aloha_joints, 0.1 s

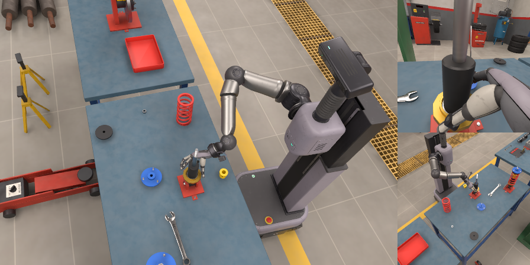R joints 101 33 63 113 26 61 -25, 560 23 128, 41 56 -72, 85 -53 7, 81, tips 12 -10 103, 20 88 105, 5 89 105, -9 34 56. Torso joints 666. Base. Camera 782 584 1349, -20 -51 -83, -97 23 9
[1.761, 0.570, 1.097, 1.970, 0.447, 1.063, -0.438, 1.00, 0.012, -0.010, 0.103, 0.020, 0.088, 0.105, 0.005, 0.089, 0.105, -0.009, 0.034, 0.056, 0.666, 0.000, 0.000, 0.000]

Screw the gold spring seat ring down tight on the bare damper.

[1.778, 0.634, 1.061, 1.960, 0.407, 0.835, -0.538, 1.00, 0.012, -0.010, 0.103, 0.020, 0.090, 0.104, 0.005, 0.089, 0.106, -0.009, 0.034, 0.056, 0.667, 0.000, 0.000, 0.000]
